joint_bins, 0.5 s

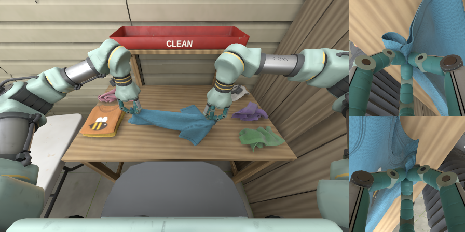R joints 106 39 -99 114 -111 104 48, 442 -166 155, -1 0 -100, -99 11 1, 1, tips 0 -9 143, 7 4 142, -7 4 142. L joints 87 38 -73 106 -137 133 13, 477 182 157, -1 0 -100, 99 -10 -1, 2, tips 0 9 143, 8 -5 142, -7 -4 142. Torso joints 266. Base. Head 0 48. Camera 105 0 540, 67 0 -75, 0 -100 0

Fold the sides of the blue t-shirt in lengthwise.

137 129 131 130 134 135 123 52 128 128 128 128 128 128 128 128 128 137 129 130 136 131 137 132 50 128 128 128 128 128 128 128 128 128 128 128 128 128 128 128
